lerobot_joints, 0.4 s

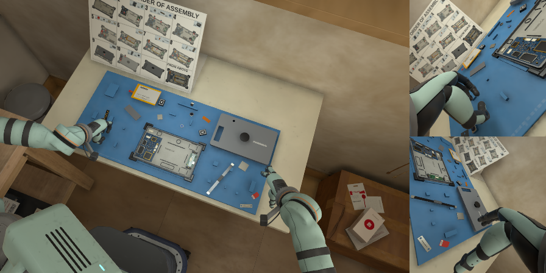R joints 75 108 -62 119 120 -55 15, 467 -344 124, 0 0 -100, 87 50 0, 81, tips 13 -10 103, 18 89 104, 3 90 105. L joints 99 85 -93 137 72 -72 103, 458 215 43, 0 0 -100, -100 8 0, 7, tips 15 -25 91, 15 -53 92, 6 -37 62. Torso joints 195. Base. Camera 223 -205 996, 35 10 -93, 36 -93 3
{"right_j1.pos": 74.8, "right_j2.pos": 108.3, "right_j3.pos": -61.8, "right_j4.pos": 118.6, "right_j5.pos": 120.5, "right_j6.pos": -54.6, "right_j7.pos": 14.8, "right_grip.pos": 100, "right_thumb_x.pos": 12.6, "right_thumb_y.pos": -10.4, "right_thumb_z.pos": 103.3, "right_index_x.pos": 17.8, "right_index_y.pos": 89.0, "right_index_z.pos": 104.3, "right_middle_x.pos": 3.4, "right_middle_y.pos": 89.6, "right_middle_z.pos": 105.3, "left_j1.pos": 98.6, "left_j2.pos": 84.7, "left_j3.pos": -93.2, "left_j4.pos": 136.6, "left_j5.pos": 72.0, "left_j6.pos": -71.9, "left_j7.pos": 103.4, "left_grip.pos": 9, "left_thumb_x.pos": 15.0, "left_thumb_y.pos": -25.4, "left_thumb_z.pos": 90.5, "left_index_x.pos": 15.2, "left_index_y.pos": -52.6, "left_index_z.pos": 91.5, "left_middle_x.pos": 5.5, "left_middle_y.pos": -37.0, "left_middle_z.pos": 62.0, "t1.pos": 194.6, "forward.pos": 0.0, "left.pos": 0.0, "turn_left.pos": 0.0}

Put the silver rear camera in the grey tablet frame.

{"right_j1.pos": 74.8, "right_j2.pos": 108.1, "right_j3.pos": -61.8, "right_j4.pos": 118.3, "right_j5.pos": 120.4, "right_j6.pos": -54.7, "right_j7.pos": 14.8, "right_grip.pos": 100, "right_thumb_x.pos": 12.6, "right_thumb_y.pos": -10.3, "right_thumb_z.pos": 103.3, "right_index_x.pos": 17.8, "right_index_y.pos": 89.0, "right_index_z.pos": 104.3, "right_middle_x.pos": 3.4, "right_middle_y.pos": 89.6, "right_middle_z.pos": 105.3, "left_j1.pos": 94.0, "left_j2.pos": 96.6, "left_j3.pos": -93.5, "left_j4.pos": 136.3, "left_j5.pos": 69.6, "left_j6.pos": -61.0, "left_j7.pos": 88.4, "left_grip.pos": 9, "left_thumb_x.pos": 15.0, "left_thumb_y.pos": -25.7, "left_thumb_z.pos": 90.5, "left_index_x.pos": 15.2, "left_index_y.pos": -52.7, "left_index_z.pos": 91.5, "left_middle_x.pos": 5.5, "left_middle_y.pos": -36.3, "left_middle_z.pos": 61.9, "t1.pos": 194.6, "forward.pos": 0.0, "left.pos": 0.0, "turn_left.pos": 0.0}
